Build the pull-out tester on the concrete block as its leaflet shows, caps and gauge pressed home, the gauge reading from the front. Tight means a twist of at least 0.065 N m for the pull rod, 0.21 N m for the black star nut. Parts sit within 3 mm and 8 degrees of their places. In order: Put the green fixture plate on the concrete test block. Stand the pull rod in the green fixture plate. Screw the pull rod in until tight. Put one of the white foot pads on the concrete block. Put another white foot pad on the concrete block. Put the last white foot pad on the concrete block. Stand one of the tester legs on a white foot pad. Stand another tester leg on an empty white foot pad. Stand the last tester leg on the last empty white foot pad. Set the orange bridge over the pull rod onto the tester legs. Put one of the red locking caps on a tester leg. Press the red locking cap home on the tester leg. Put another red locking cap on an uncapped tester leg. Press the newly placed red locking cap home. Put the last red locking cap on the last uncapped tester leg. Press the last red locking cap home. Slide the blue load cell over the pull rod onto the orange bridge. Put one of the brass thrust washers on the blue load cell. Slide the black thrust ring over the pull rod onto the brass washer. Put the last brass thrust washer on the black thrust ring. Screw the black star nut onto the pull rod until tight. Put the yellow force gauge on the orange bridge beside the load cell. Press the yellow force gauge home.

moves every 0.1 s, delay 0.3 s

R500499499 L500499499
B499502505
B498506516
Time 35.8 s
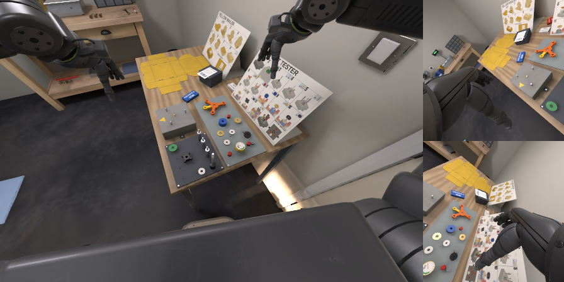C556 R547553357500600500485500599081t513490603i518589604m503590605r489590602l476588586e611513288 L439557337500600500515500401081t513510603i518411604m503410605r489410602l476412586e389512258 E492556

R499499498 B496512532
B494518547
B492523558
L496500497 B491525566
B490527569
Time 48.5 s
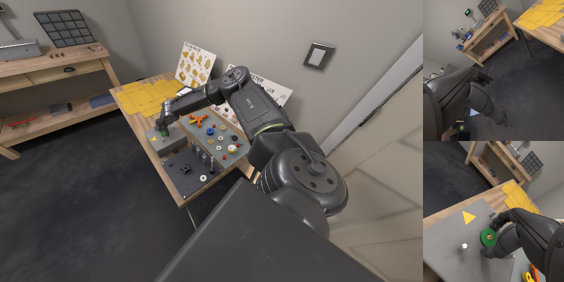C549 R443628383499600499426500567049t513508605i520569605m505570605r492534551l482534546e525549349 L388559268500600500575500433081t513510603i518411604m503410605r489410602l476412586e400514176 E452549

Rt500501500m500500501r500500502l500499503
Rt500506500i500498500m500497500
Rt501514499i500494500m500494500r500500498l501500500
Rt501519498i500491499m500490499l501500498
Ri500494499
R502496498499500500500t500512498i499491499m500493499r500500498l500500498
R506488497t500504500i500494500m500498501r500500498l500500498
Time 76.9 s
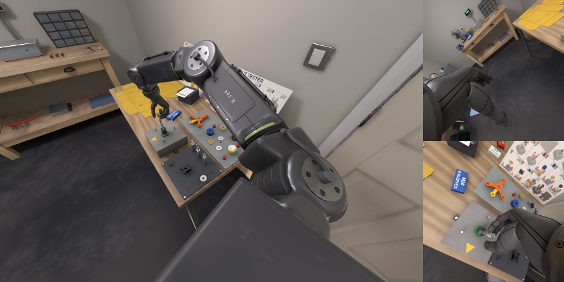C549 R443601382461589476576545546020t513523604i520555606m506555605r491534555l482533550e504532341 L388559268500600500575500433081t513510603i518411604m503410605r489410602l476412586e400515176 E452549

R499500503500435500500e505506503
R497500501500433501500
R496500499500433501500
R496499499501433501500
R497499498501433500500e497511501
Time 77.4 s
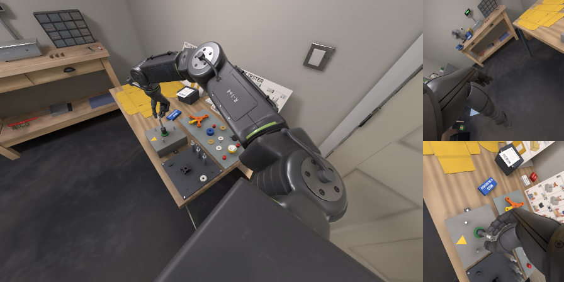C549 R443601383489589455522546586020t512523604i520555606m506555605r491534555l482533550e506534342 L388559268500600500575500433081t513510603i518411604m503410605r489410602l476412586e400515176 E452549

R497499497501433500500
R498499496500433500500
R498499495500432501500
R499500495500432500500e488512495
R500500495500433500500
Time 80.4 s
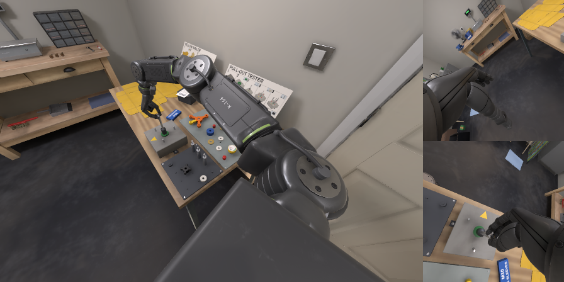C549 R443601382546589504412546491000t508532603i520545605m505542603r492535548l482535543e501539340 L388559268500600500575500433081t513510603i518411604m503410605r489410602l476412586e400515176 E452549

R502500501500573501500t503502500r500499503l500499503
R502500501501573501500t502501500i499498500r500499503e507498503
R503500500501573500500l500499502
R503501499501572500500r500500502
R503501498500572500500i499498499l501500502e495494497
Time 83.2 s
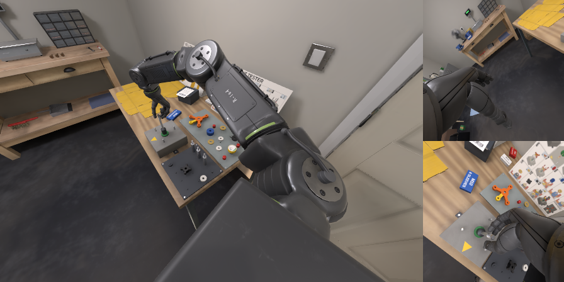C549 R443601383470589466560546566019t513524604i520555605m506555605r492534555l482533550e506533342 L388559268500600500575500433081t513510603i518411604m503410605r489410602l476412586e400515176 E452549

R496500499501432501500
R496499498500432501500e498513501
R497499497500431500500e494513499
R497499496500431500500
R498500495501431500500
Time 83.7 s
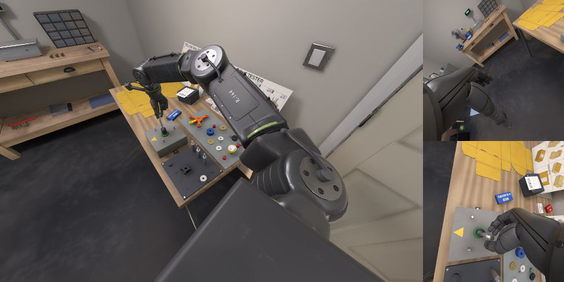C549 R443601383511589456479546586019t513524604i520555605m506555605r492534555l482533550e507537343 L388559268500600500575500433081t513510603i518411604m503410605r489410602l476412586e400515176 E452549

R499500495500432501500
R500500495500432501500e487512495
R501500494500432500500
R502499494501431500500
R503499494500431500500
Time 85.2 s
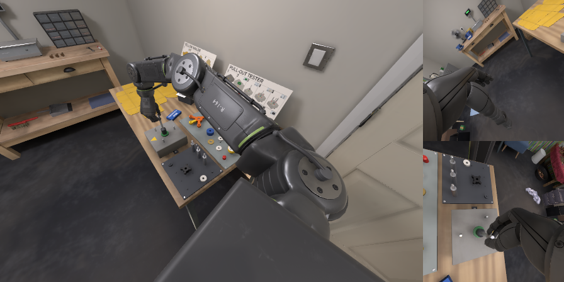C549 R443601382500589545499545411006t514530604i519548604m505548604r492534554l482533549e496536337 L388559268500600500575500433081t513510603i518411604m503410605r489410602l476412586e401515176 E452549

R498499498500547500500m500497499r500500498e503515504
R498499499500564500500i497486494m499494497r500500498l500500498e508517507
R498499500501572500500t502526486i497487494m499495497r500500498l500500498
R498499501501574500500t502523488i497489495m500497498r500500498
R496499500501575501500t502519491i498493498m501498500r500500498l500500498
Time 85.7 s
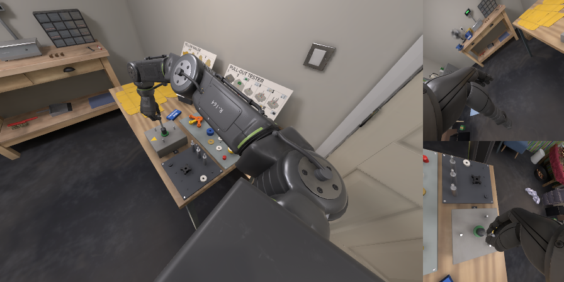C549 R443601382513589543475545414000t514533603i520548604m505540601r492534551l483534546e497539337 L388559268500600500575500433081t513510603i518411604m503410605r489410602l476412586e401514176 E452549

R495499500501575501500t502515493i498494498m501499500r500501498
R496499501500575501500t502514494i498494498m501499500l500501499e512496506
R497499502500574501500t501511496i498496499m500500501e512497506
R497499503500574501500t500507498i499498500m500503502r499501499
R498499503501575501500t500504499i499500500m500504502e513497505
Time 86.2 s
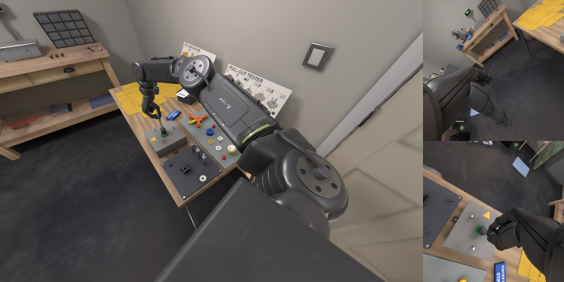C549 R444601383545589510413546481000t513537602i520543603m505539601r492535548l482534543e501539341 L388559268500600500575500433081t513510603i518411604m503410605r489410602l476412586e400515176 E452549

R499499504501575501500t500503499i500501500m501505502
R500499504501575501500t500501500m501505503r500500501l500500501
R502499504501575501500t499500500i500502501m501506503r500500502l500499502
R502499503501575500500r500499503
R503500503501575500500t499500500i500502501r500500501
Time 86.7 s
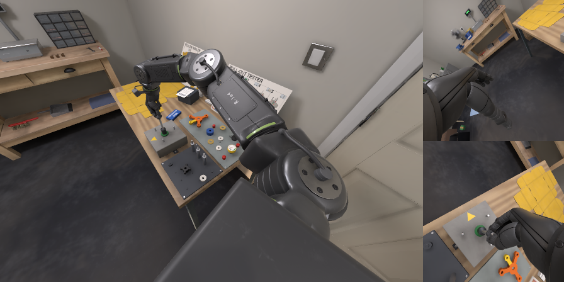C548 R443601382530589465442546567000t513535603i520543604m504539601r491536547l482535543e506536343 L388559269500600500575500433081t513510603i518411604m503410605r489410602l476412586e400515177 E452549

R504500502501574500500t500498500i500504501m501508503r500500502l500500501
R504500502501570500500t500493501i500508501m501512503l500500501
R504500502501551500500t500490501i501511501m501514503r500497504l501498503
R504500503i501511501m501514504r500498504l501498503
Ri500511501m501515504
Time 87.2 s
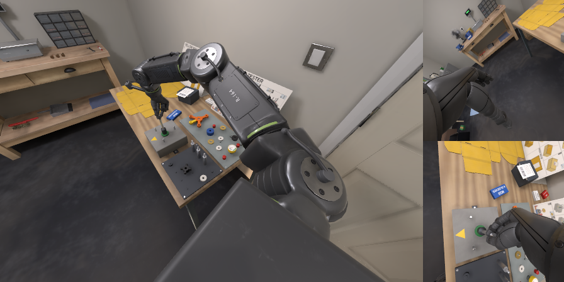C548 R443601382484589457531546583000t513533604i520544604m505541602r491535550l482534545e506533343 L388559269500600500575500433081t513510603i518411604m503410605r489410602l476412586e400515177 E452549

Ri499509501m501516504l500500502
Rm501512502r500501501
R501499499500501500500i499499500m500501500
Ri500497500m500496500
hold
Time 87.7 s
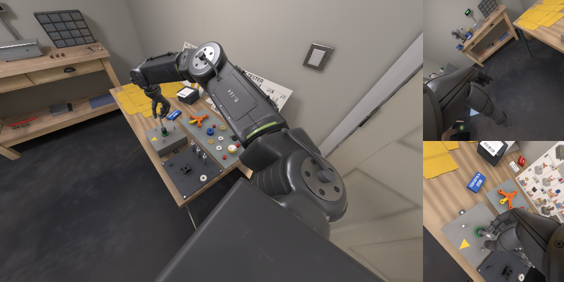C549 R443601383470589465557546568022t513524605i520558605m506559606r492533554l482532549e506533342 L388559269500600500575500433081t513510603i518411604m503410605r489410602l476412586e400514176 E452549

R501499500500488500500m500497500
R500500503500466500500e500503500
R499500503500447500500
R498499502500436500500
R497499500500432500500
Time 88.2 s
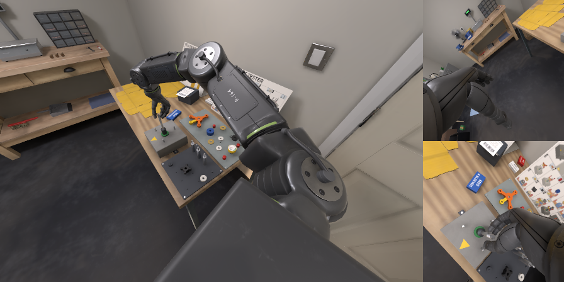C549 R443601383473589463553546572020t513523605i520555605m506556606r492534555l482532550e506534342 L388559268500600500575500433081t513510603i518411604m503410605r489410602l476412586e401514176 E452549

R496499499501431501500e499511502
R496500498501430501500e496510500
R497499497500430501500
R498500496500431500500
R498499495500431500500
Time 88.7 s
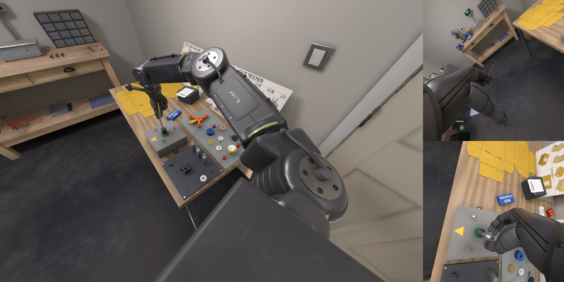C549 R443601383513589456474546585019t513523605i520555605m506556606r492534555l482532550e507537343 L388559268500600500575500433081t513510603i518411604m503410605r489410602l476412586e400514176 E452549

R499500494501431500500
R500499494500430500500
R501499494500430500500e485511493
R502500494500430500500e485508493 Le500500502
R504500493500430500500e486504493
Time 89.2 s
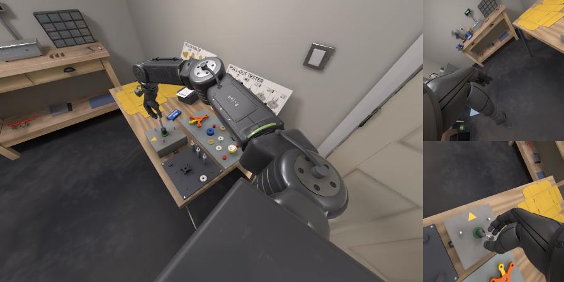C549 R442601383544589489414546522019t513523605i520555605m506556606r492534555l482532550e504543342 L388559268500600500575500433081t513510603i518411604m503410605r489410602l476412586e400515176 E452549

R505500494500431500500e485499492
R505498495500431500500t500506500i500495500m500494500e486489490
R505499496500431500500e484485488
R506498497500430500500t500506500i500495500m500494500e484482488
R506498498500431500500t500504499i500499500m500498499e486482488
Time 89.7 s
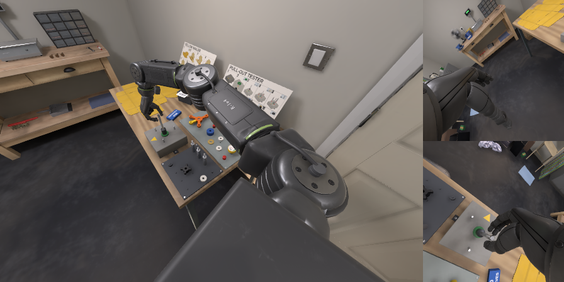C549 R443601382533589532436546438019t513524605i520555605m506555606r492534555l482532550e499543340 L388559268500600500575500433081t513510603i518411604m503410605r489410602l476412586e401514176 E452549

R506498498500443500500t501514495i499495498m499494497r500500499l500501499e492485492
R505499498500465500500t502523490i498490496m499491495r500500497l501500498
R503499498500484500500t503526487i498488495m499489494l501500498
Rt503529484i498488495m499488493l501501498
R501499498500512500500i498488494r500500498l501500498
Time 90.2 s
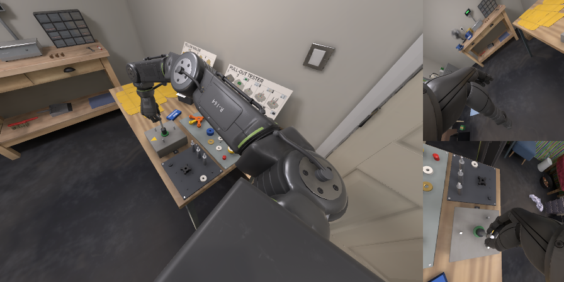C549 R443601382493589546512546412005t514530604i520548605m505548605r492534554l482533549e496535336 L388559268500600500575500433081t513510603i518411604m503410605r489410602l476412586e401514176 E452549

R499499497500535500500t503529483i497487494m500492496r500500498l500500498
R497499496499556500500t504527485r500500498l500500498e500518502
R496499496499568500500t504524487i498493498m501498500r500500498l500500498e504521505
R496499497500573500500t503522489i498494498r500500498l500501498e507518507
R496499498500574500500t503518491i498495498m501500501r500501498
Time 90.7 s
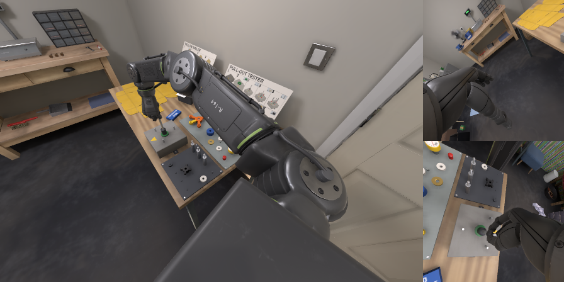C549 R443602383500589546500546411000t513537602i519541602m503537599r492534551l482533546e495537336 L388559268500600500575500433081t513510603i518411604m503410605r489410602l476412586e401514175 E452549

R496500498500574500500t502513495i498497499m501502502
R496500499500574501500t501508497i499499500m501503502r500501499l500501499
R496500501500574501500t501505498i500501500m501505502e513497506
R496500502501574501500t500503499i500502501m501506503r500501499e513497506
R497500502501574501500t500501500i500503501e511497507
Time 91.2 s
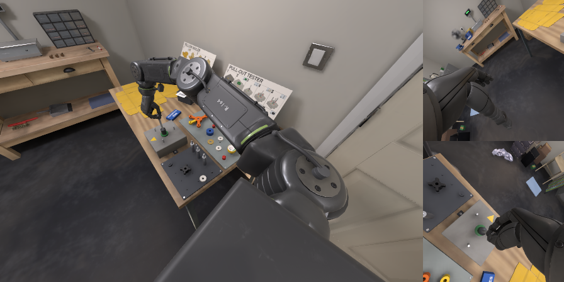C549 R443601383540589523424546455000t513537603i519543603m504538601r492535548l482534543e499540340 L388559268500600500575500433081t513510603i518411604m503410605r489410602l476412586e400514176 E452549

R498500503501574501500t499500500m501507503r500501501l500500501
R499500504501574501500t499499500i500503501r500500502l500499502
R500500504501574501500i500504501r500499503l501499503e508496503
R501500504501574501500t499500500i500503501m501506504r500499503e506497502
R502500504501575501500l500500502e502495500
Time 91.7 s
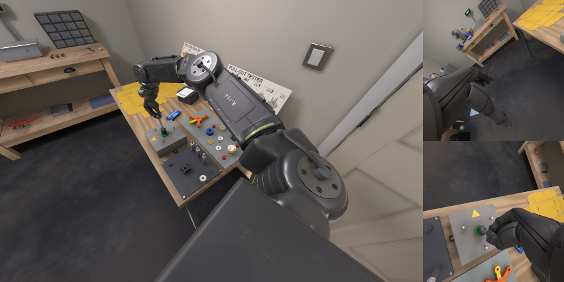C548 R443601382540589477424546545000t514535603i520543604m505539601r492536548l482535543e505537343 L388559269500600500575500433081t513510603i518411604m503410605r489410602l476412586e400514177 E452549

R503500503501575501500t500503499i499502501m500505503l500500501
R503500503501574500500
R504500502501574500500t500501500i500503501m501506503
R505500501500574500500t499496501i500506501m501510503r500500501l500500501e489497495
R505500501500562500500t499491501i501510501m501514503r500499503
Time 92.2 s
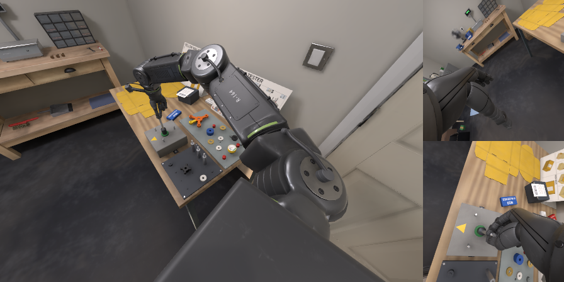C548 R443601382498589454503546589000t513534603i520544604m504539602r492535551l482534546e507534343 L388559269500600500575500433081t513510603i518411604m503410605r489410602l476412586e400514177 E452549

R505501502500539500500t499490501i501510501m501515503r500499504l500500501
R505501503i501511501m501515504l500500501
Ri500510501m501515504l500499503
Ri500510502m501516505
Ri499503501m501507502
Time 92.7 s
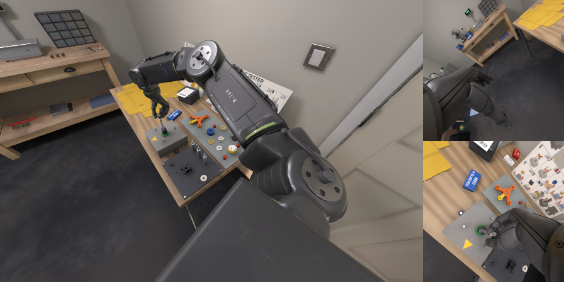C548 R443601382465589471568546557009t512526604i521549604m505546602r492534555l482534548e505532342 L388559269500600500575500433081t513510603i518411604m503410605r489410602l476412586e401514177 E452549

Ri499498500m500498500
Rm500495499
hold
Ri500499500
R501500501500488500500m500499500
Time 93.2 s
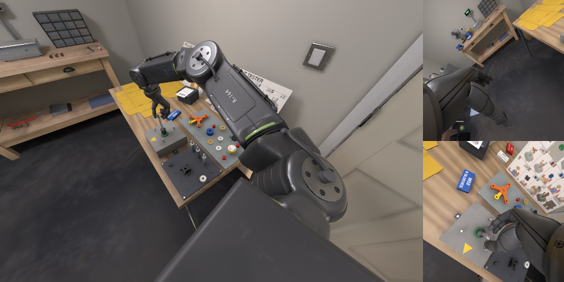C549 R443602382464589472570546555022t512524605i520557605m506559606r492534556l482533550e505532341 L388559268500600500575500433081t513510603i518411604m503410605r489410602l476412586e400514176 E452549

R501500502500467500500
R500499503501448500500
R499499502501437500500e503504503
R497499501501434500500
R497499500500433500500
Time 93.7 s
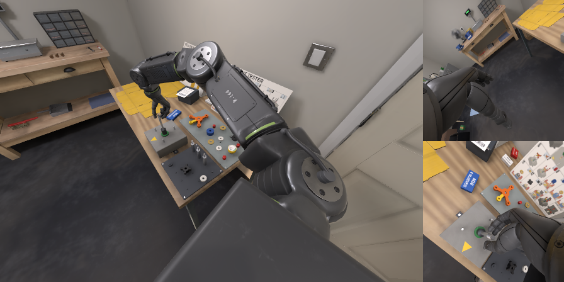C549 R443602383471589465557546569019t512524605i520555605m506556605r492534556l482533550e506533342 L388559268500600500575500433081t513510603i518411604m503410605r489410602l476412586e401514176 E452549

R496499499500432500500
R497499498500432500500
R497500497501432500500e496512499
R498500496501432501500
R498499495500432501500
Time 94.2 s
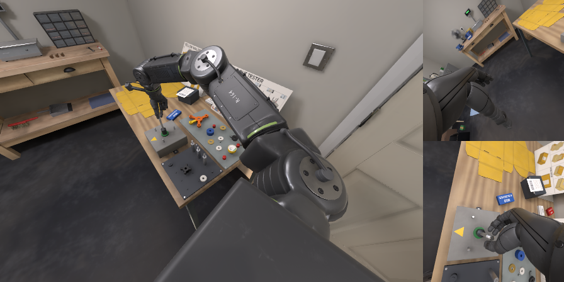C549 R443601383513589456475546585019t512524605i520555605m506555606r492534556l482533550e507537343 L388559268500600500575500433081t513510603i518411604m503410605r489410602l476412586e401514176 E452549

R499499494500432500500
R500499494500432500500
R501500494500432500500e485510493
R502500494500432500500
R503499494500432500500
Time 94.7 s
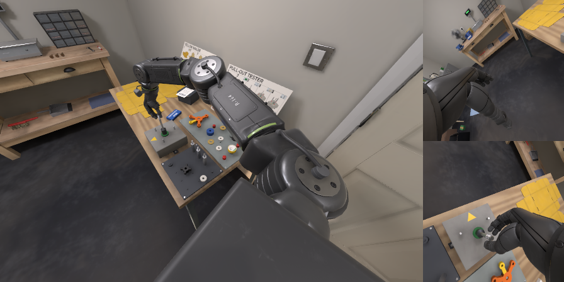C549 R442601383544589487415546526019t512524605i520555605m506555606r492534556l482533550e504542342 L388559268500600500575500433081t513510603i518411604m503410605r489410602l476412586e401514176 E452549

R504500494500432500500t500505500i500495500m500494500e486503492
R505500495500432500500e485495491
R505499496500432500500t500505500i500495500m500494500e485488489
R505498497500433500500t500503499i500499499m500498499e484483487
R505498497500445500500t501513495i499495498m499495497r500500498l501500498e486485490
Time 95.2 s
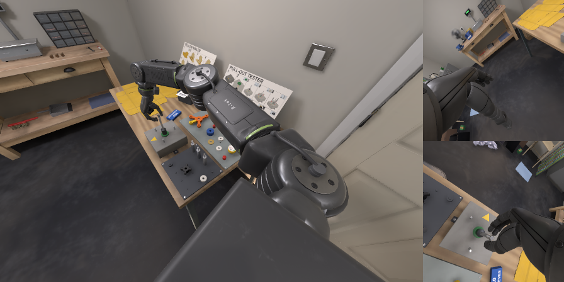C549 R443602382535589529432546442014t512526605i520553605m506553606r492534556l482533550e500543340 L388559268500600500575500433081t513510603i518411604m503410605r489410602l476412586e401514176 E452549

R504498498500466500500t503524489i498489496m499490494e491491493
Rt504531483i498486494m499487492r500500497
R502499498500495500500i498487494m499489494l501500498
R501499497500512500500t503529484i497485493m499492496r500500498
R499499497500535500500m500497499r500500498l500500498e501512502
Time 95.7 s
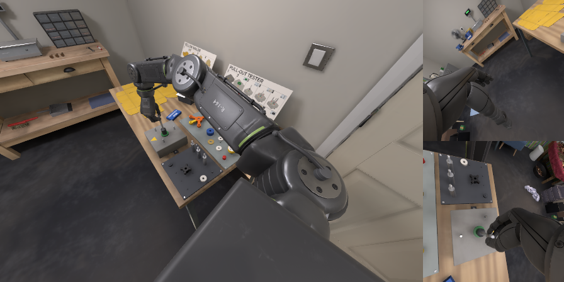C549 R443602382504589545492546411002t514532603i520548604m505545603r492534554l482533549e496537337 L388559268500600500575500433081t513510603i518411604m503410605r489410602l476412586e401514176 E452549

R497499497500557500500t504527485i497490495m501495498r500500498l500500498
R496499497500569500500t504524487i498494498m500495499r500500498l500500498e507512505
R496499498500574500500t504521489i498495498m501497499r500500498l500500498e509508506
R495499498500575501500t503516492i498496499m501500501r499500498e510501507
R495499500500575501500t503512495i498498499m501502501r499501498l500501499e511498506
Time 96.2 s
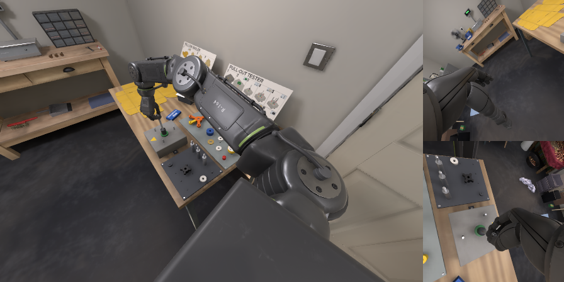C549 R443601383521589540458546421000t512537602i520541602m503538599r492533551l483533546e497540338 L388559268500600500575500433081t513510603i518411604m503410605r489410602l476412586e400514175 E452549

R496499500500575501500t501508497i499500500m501503502l500501499e511494506
R496499502500575501500t501505499i499501501m501505503e512495505
R497500503501575501500t500502500i500502501m501505503r500501499l500501499e512496506
R498500503501575501500t500501500i500503501m501506503
R499499504501575501500t499500500i500504501r500501501l500501501
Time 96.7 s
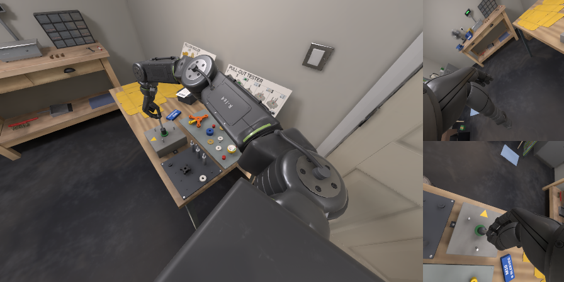C549 R443602383546589500411546499000t513536602i519542603m504539601r491534548l482534544e502539342 L388559269500600500575500433081t513510603i518411604m503410605r489410602l476412586e400514177 E452549

R500499504501575501500i500503502l500500502
R501500504501575501500r500500503
R502500503501575500500t499500500i500504501m501505503r500500502l501499502e502498499
R503500502501575500500t500496500i501507501m501509503l501499502
R503500502501562500500t500492500i501511501m501513503r500500502l500500503
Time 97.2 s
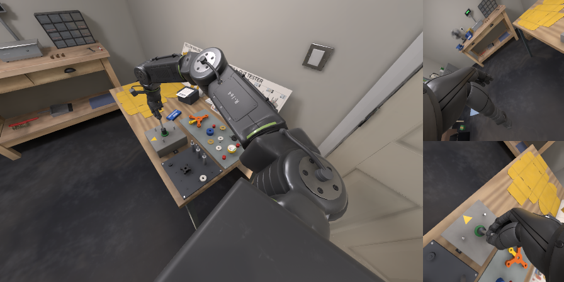C548 R443602382522589460457546578000t513534604i520542604m505541602r492535549l482535544e506535343 L388559269500600500575500433081t513510603i518411604m503410605r489410602l476412586e400514177 E452549

R503501502501539500500t500491500i501511501m501513503r500498503
R502501502t500493501i500510501m501514504r500498503l500500502
R501500501500506501500i499506501m501510503r500499503
Ri499502500m500503500
Ri499499500m500499500l500500501
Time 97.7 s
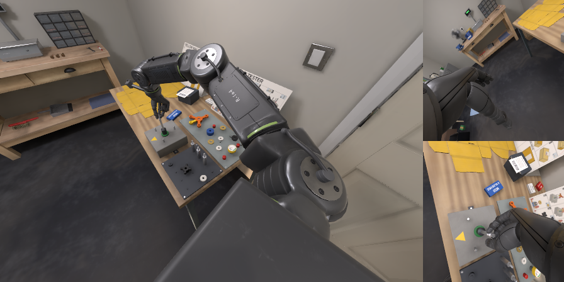C549 R443602383485589457531545584014t512526604i521553605m505552604r492534553l482534548e507534343 L388559269500600500575500433081t513510603i518411604m503410605r489410602l476412586e400514177 E452549

hold
Rm500498500l500499501
R501501500501499501500t500498500i500502500m500501500
R502504500507491504500t500492500i500508500m500508500
R502508500514482509500t500491500i500509500m500509500e529501511
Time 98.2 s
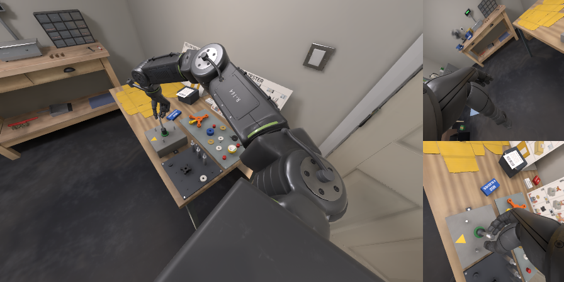C549 R443601383483589458533546583020t512523605i520555605m506556606r492533555l482534549e507534343 L388559268500600500575500433081t513510603i518411604m503410605r489410602l476412586e400514176 E452549

R503510499518475513500i500507500e543508515
R503511498519473517500e546514516
R502511498518473519500
R502512497516473520500
R501517496514473518500
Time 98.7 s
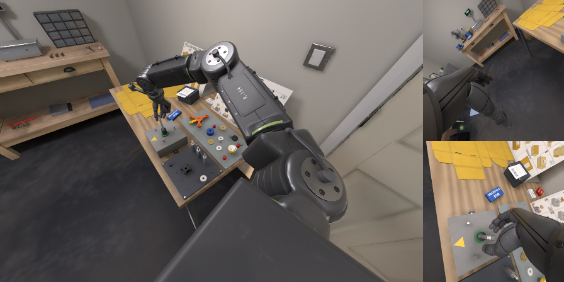C549 R444605383481593468511534593037t512515605i520564605m506564606r492533555l482533550e520535347 L388559268500600500575500433081t513510603i518411604m503410605r489410602l476412586e401514176 E452549

R502521497512473515500
R502524498511474513500
R502526499509475512500e517526502
R502526499506478509500
R501525500503482505500t500504500i500497500m500497500
